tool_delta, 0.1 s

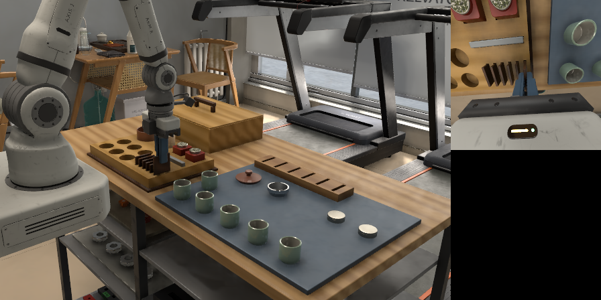R -161 474 1189, 0 100 0, 66 0 -75, 5. Base. Camera 554, 1 35 94, 100 -2 0

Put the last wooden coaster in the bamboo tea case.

R500500505500500500495
